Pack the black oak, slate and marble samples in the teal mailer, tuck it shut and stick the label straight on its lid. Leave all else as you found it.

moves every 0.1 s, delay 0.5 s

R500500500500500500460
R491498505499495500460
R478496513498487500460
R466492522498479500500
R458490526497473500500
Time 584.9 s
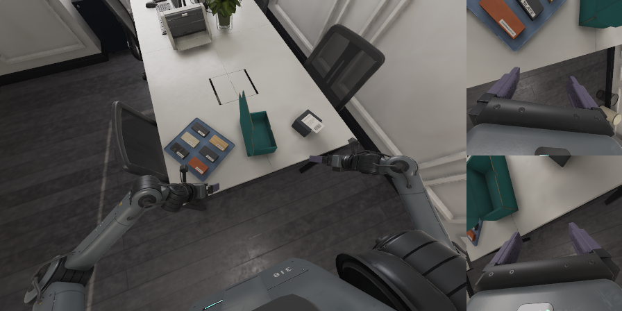C568 R606679319464584541593536508094e636616217 L473671284532589532595469494094e394618216

R463491524497472499460e508476569
R473493519498476500500e505472558
R479495514498479501500e500473550
R481496512499479501500e494480545
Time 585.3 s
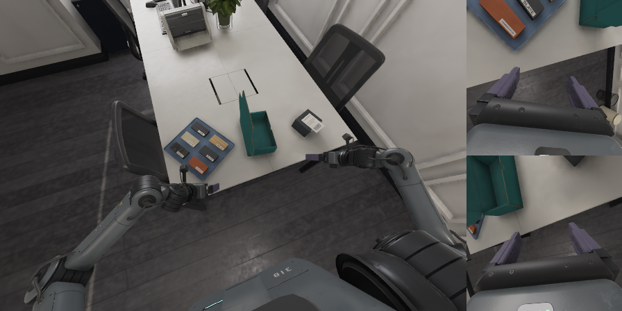C568 R597677324457585532590536524080e639613230 L473671284531589532595469494094e394618216

R482496513500479501500e486492541
R483497512500479501500e478504538
R482497511500478502500
R481498510501477502500e473502538
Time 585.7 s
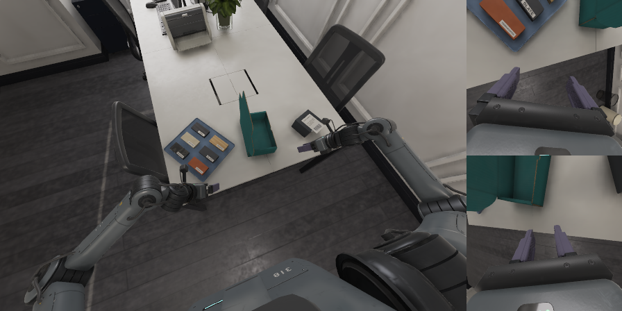C568 R585675332450586513577537552040e641605251 L473671284531589532595469494094e394618216

R481498510502476502500e476489539
R483499510502476503500e476480539
R479501509505473505500e473482537
R470506506510467507500e469487534
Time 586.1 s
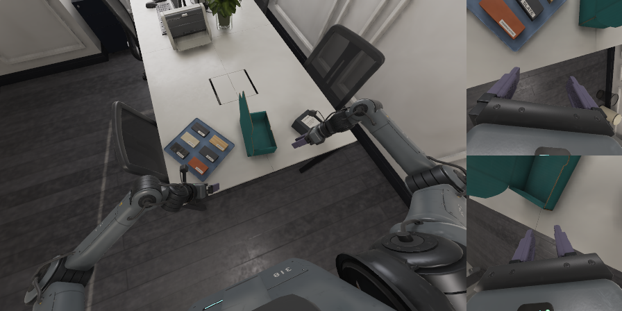C568 R578673338447585496556538573040e636601270 L473671284531589532595469494094e394618216

R462514501516469508500e482492518
R457521495522478508500e505497497
R463525488521488506500e517504485
R473524488517497503500
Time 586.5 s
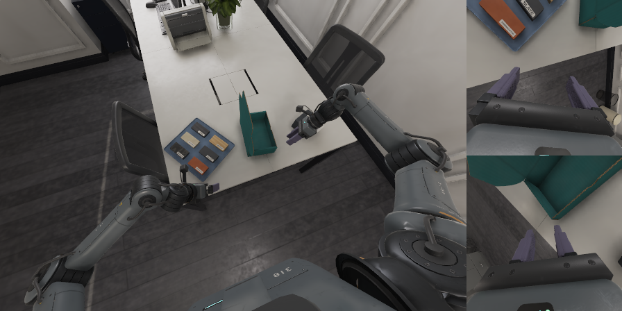C568 R568673342448582477518537591040e621596290 L473671284531589532595469494094e394618216

R484515494510501501500
R494505498504501501500
hold
hold
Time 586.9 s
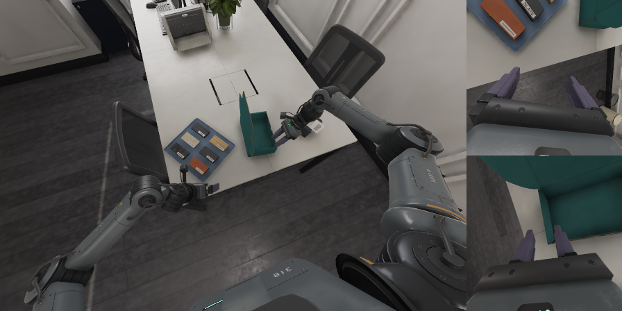C568 R553680342448583480483513598040e618594294 L473671284531589532595469494094e394618216

hold
hold
R500511500
R499521500
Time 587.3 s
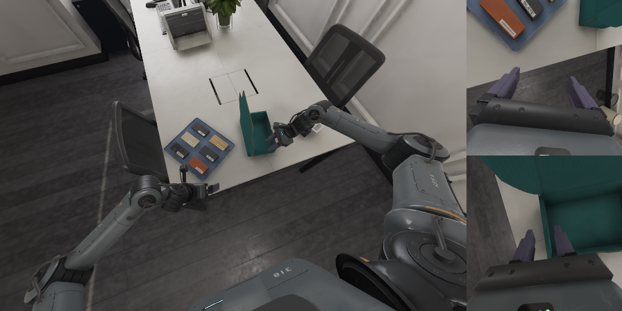C568 R547685340446584490482500598040e622596290 L473671284532589532595469494094e394618216

R497525499
R496524500
R496523500
R496521499
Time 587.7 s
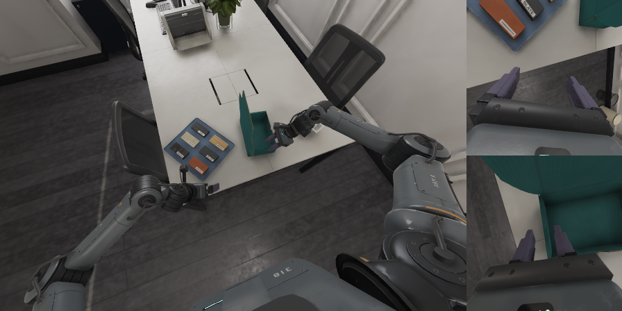C568 R547686340446584490482500598040e622597290 L473671284532589532595469494094e394618216

R497513499
hold
hold
R500500500501500499469
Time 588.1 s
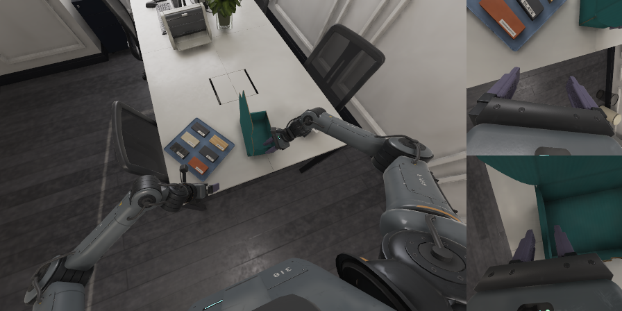C568 R546696340446584490482500598040e618601291 L473671284531589532595469494094e394618216

R500500500
R500500500500500500500
hold
hold
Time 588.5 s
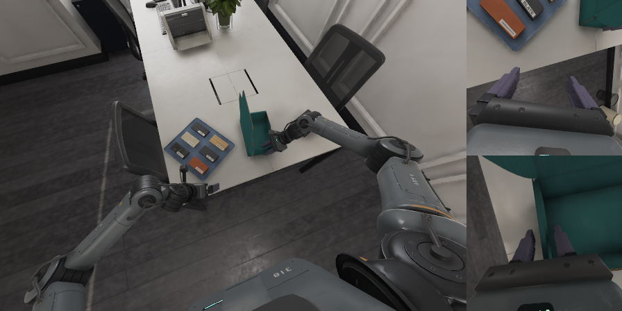C568 R545700339446584490482500598040e615604291 L473671284532589532595469494094e394618216

hold
hold
hold
R500500500500500500495
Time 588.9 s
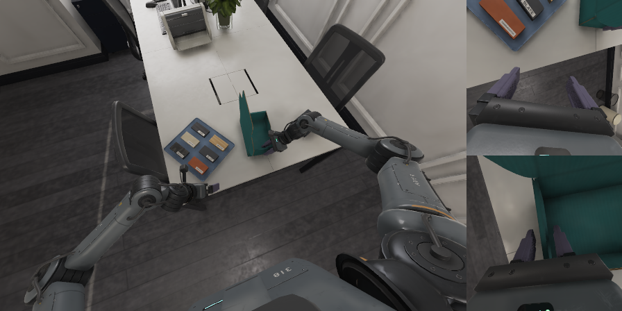C568 R545700339447584491482500598030e616604291 L473671284532589532595469494094e394618216

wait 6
R495499496500509500500
R490499492500519500500
R486499490500525500500
R483499491500528501500
R481499495500529501500
R480500497500530500500
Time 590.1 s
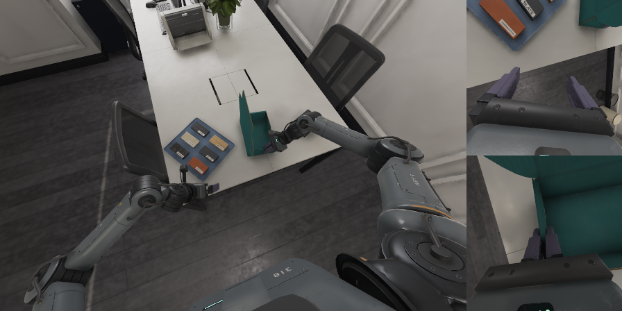C568 R545700339447584491482500598013e616604291 L473671284532589532595469494094e394618216

R480500500500530500500
R480500503500529500500
R479500506500529500500
R479500508500530500500
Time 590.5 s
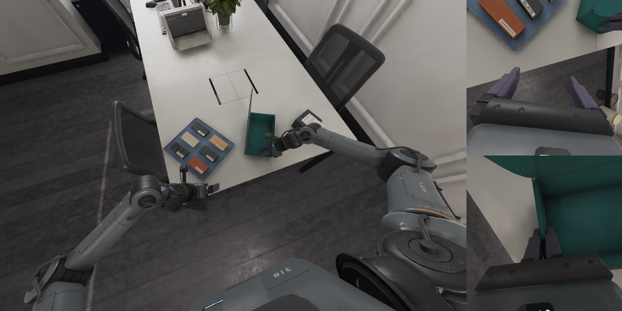C568 R539700336447584510518500598013e623605283 L473671284532589532595469494094e394618216

R480500509500530500500
R481500511500530500500
R483500513500530500500
R484500514500529500500
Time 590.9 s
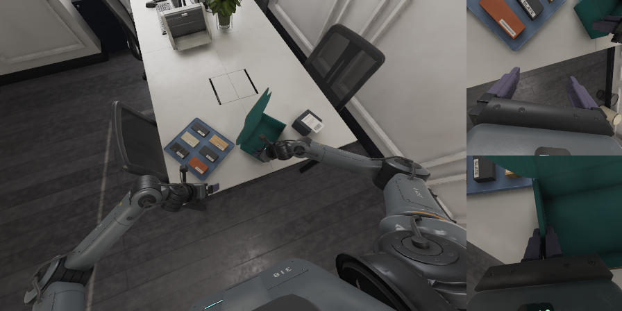C568 R530700336456584532559500580013e622612279 L473671284532589532595469494094e394618216

R486500515500529500500
R489500515500529500500
R492500514500525500500
R495501511500519500523
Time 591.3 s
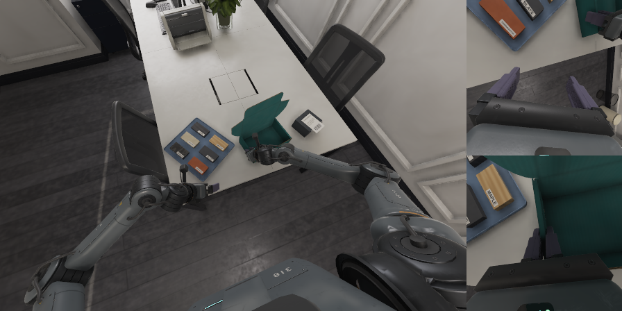C568 R522700340475584549589500545013e611622278 L473671284531589532595469494094e394618216

R498501506500511500500
hold
R501500500
hold
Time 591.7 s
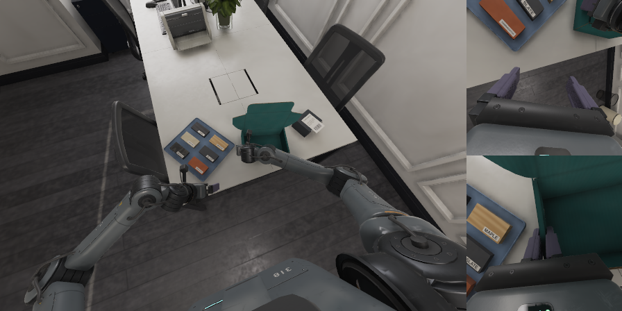C568 R515700347502584554600500497013e591632279 L473671284531589532595469494094e394618216

hold
hold
hold
R500486497
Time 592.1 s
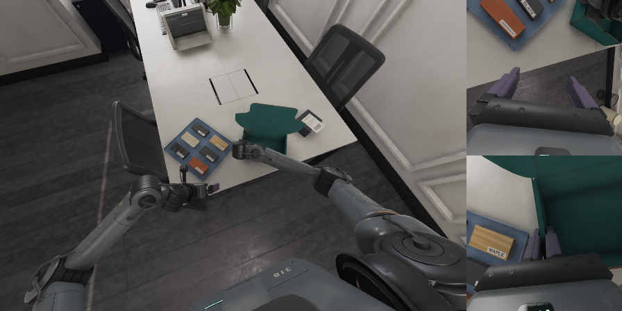C568 R514700349509584554599500483013e587633279 L473671284531589532595469494094e394618216

R499472494500500500538
R499468494501497499500
R499471495502494498500
R500480499503489498500
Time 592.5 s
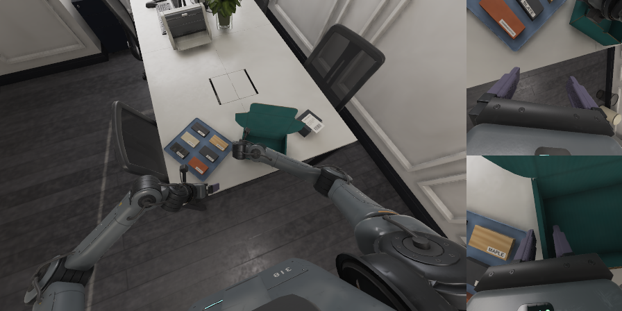C568 R514700349509584554599500483036e587633279 L473671284532589532595469494094e394618216

R499490501503485498500
R498497500502483499500e516492502
R496499499501483500500
R495501497499483501500
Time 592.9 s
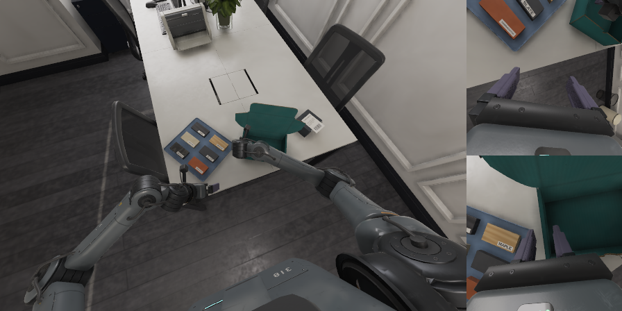C568 R514689347508583555599500486036e589634277 L473671284532589532595469494094e394618216

R494499497498483501500
R494494497497483501500
R496488499496483501500
R500482502497486500500e498502498
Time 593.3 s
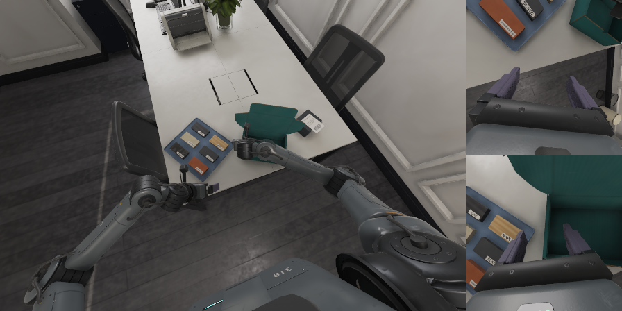C568 R513685347495581558599497512074e596630278 L473671284532589532595469494094e394618216

R502479503498489500500
R502487501499493500500
R501496501
hold
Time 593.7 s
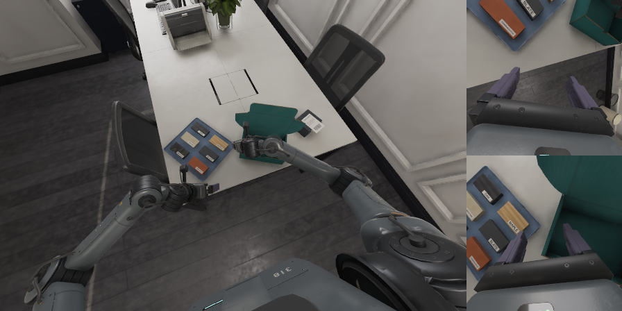C568 R511682346479583552593500537074e599630277 L473671284532589532595469494094e394618216

hold
B500500501
B500503509
B500507523
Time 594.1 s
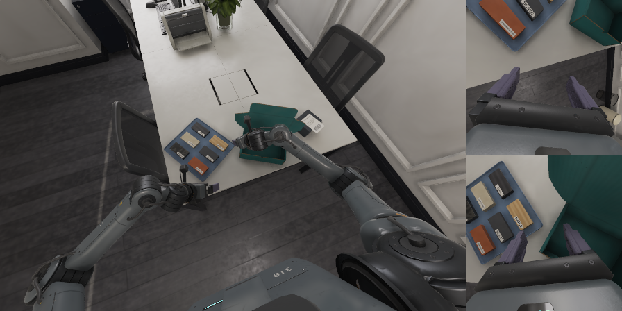C568 R511676346474584548588500547074e599630277 L473671284532589532595469494094e394618216

B500512539
B501517552
B502520562
B502521568
B502522569
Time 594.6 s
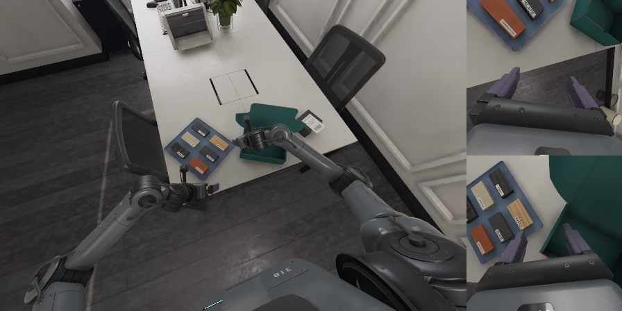C568 R512677347474584548588500547074e597629278 L473671284532589532595469494094e393618214

B502521565
B502518557
B502514545
B502509531
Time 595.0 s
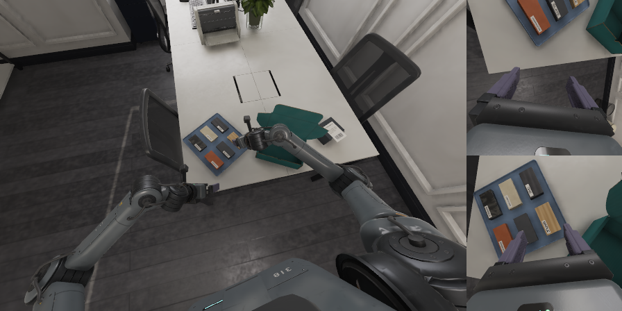C568 R511677347474584548588500547074e599629278 L473671284531589532595469494094e394618216

B501504515
hold
hold
hold
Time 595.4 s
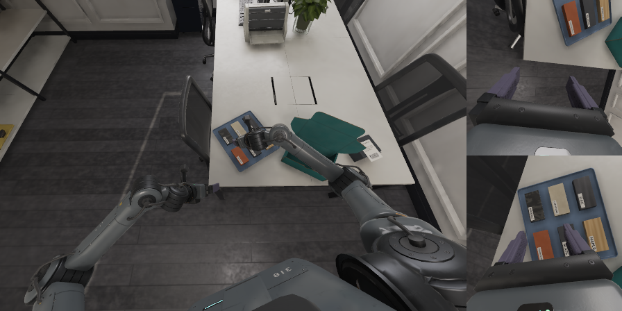C568 R511677346474584548588500547074e599630278 L472671284531589532595469494094e394618216

hold
R507503510
R517507521500501500500
R525510531
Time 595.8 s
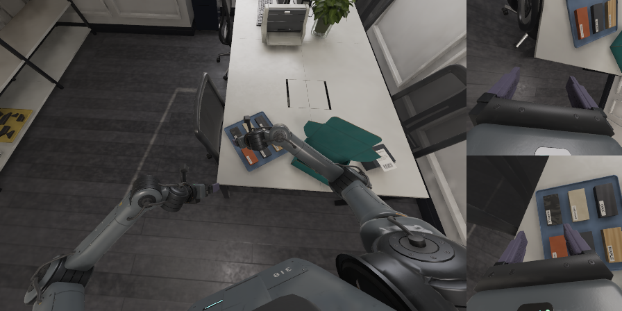C568 R511677347474584548588500547074e599630278 L473671284532589532595469494094e394618216

R528513536
R529515538
R530515538
R531513539501499500500
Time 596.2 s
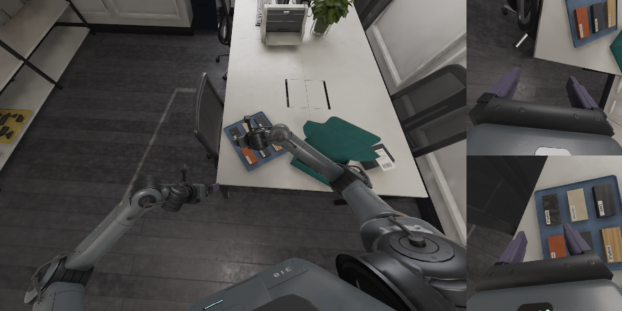C568 R512677348474584548588500547074e600629278 L473671284531589532595469494094e394618216

R531512539e497493510
R531510538e493494511
R530509535
R525507529500500500500
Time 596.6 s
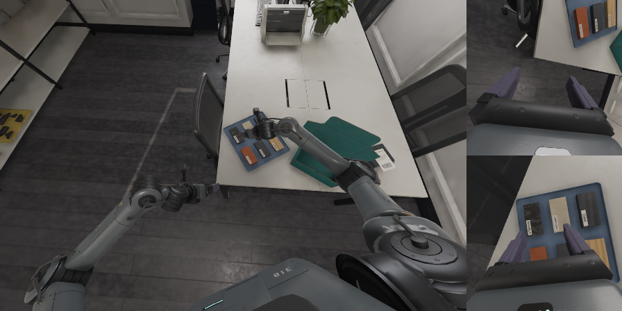C568 R524683363475584548589500546074e603625281 L473671284532589532595469494094e394618216

R518506520
R509504510
hold
hold
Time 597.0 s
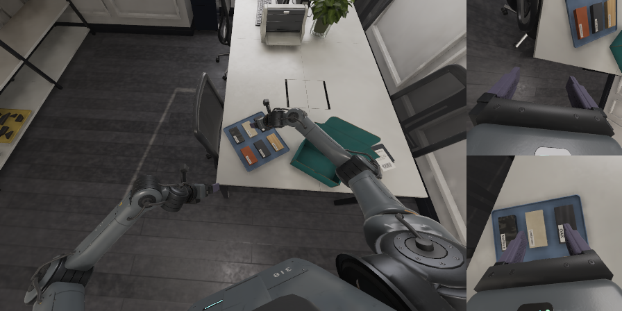C568 R538688380474584548588500547074e602621286 L473671284531589532595469494094e394618216

hold
R501513500
R502526500
R501530500
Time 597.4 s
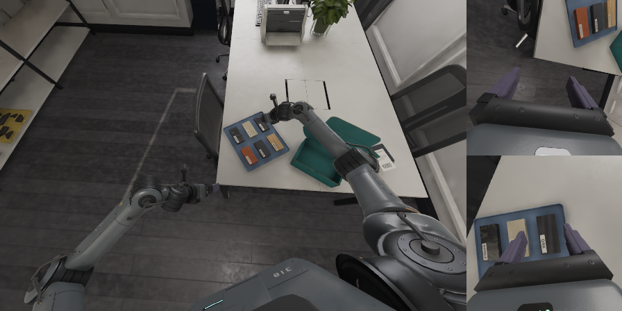C568 R546691389474584548588500547074e599618290 L473671284531589532595469494094e394618216

R500527503
R498523505
R497519505
R498512503
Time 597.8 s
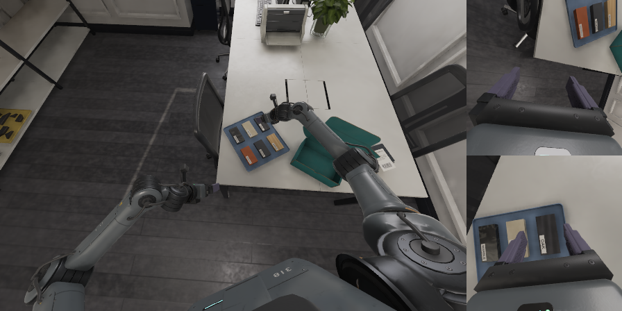C568 R546693390474584548588500547074e598618290 L473671284532589532595469494094e394618216

hold
hold
R501500500500501500460
R500501500500501500460
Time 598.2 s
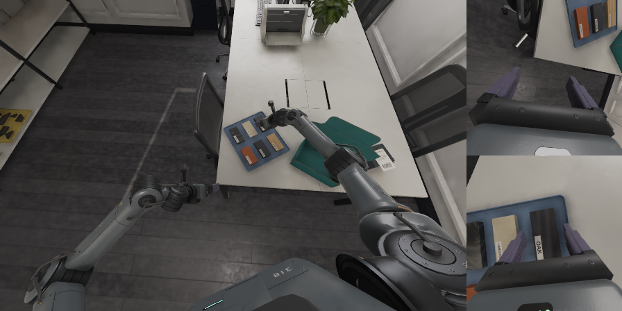C568 R546705391474584548588500547074e591620292 L473671284531589532595469494094e394618216

R499501500500500500460
R500500500500500500460
R500500500500500500460
R500500500500500500490
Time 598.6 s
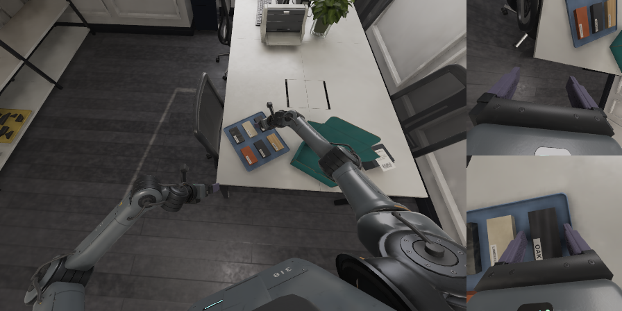C568 R546708391474584548588500547074e588620293 L473671284532589532595469494094e394618216

R500500500500500500490
R500500500500500500490
hold
hold
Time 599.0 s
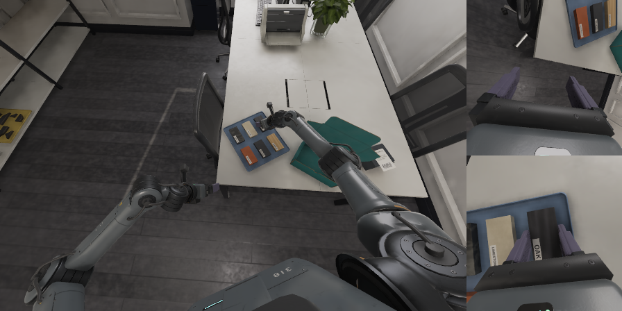C568 R546709391474584548588500547054e588620293 L473671284532589532595469494094e394618216

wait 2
R500488500
R501477498
R510476493
R518480485
R525482474e541501477
R530481467500501500500
R532482464
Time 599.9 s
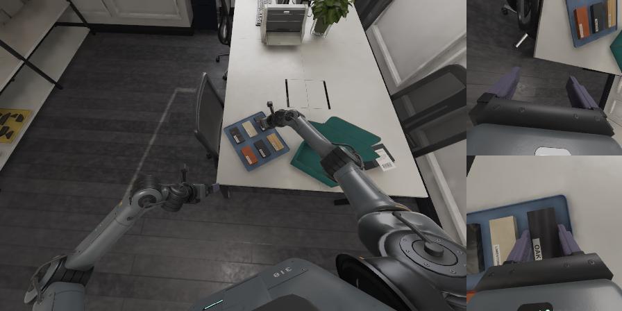C568 R546705391474584548588500547054e590620292 L473671284531589532595469494094e394618216

R531482463
R531484463
R532485462499501500500
R533487463
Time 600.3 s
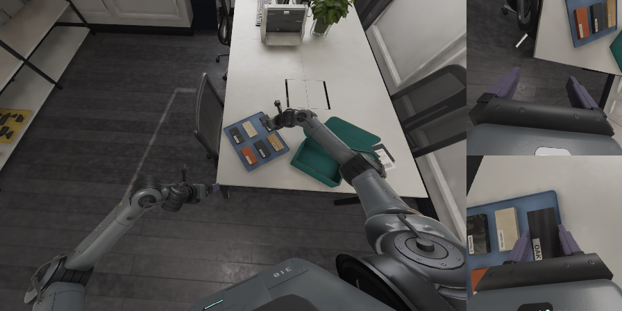C568 R554696383475584548589500546054e604620286 L473671284532589532595469494094e394618216

R534489464e537464475
R536491464
R537493466
R537495470
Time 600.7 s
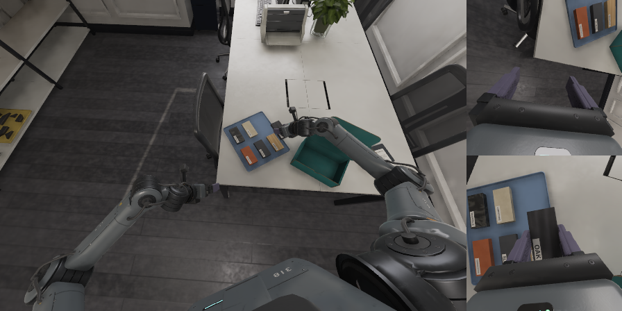C568 R570688364476584548589500545054e630610270 L473671284532589532595469494094e394618216

R536497473
R536499473e497426526 Le501500500
R540501473e490440524
R546502475e490460516
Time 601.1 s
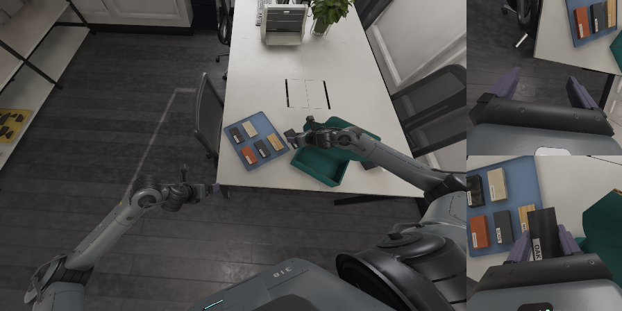C568 R584684350476584548589500545054e642597263 L473671284532589532595469494094e394618216

R547505476e493478509
R540507482
R529509488
R517508493
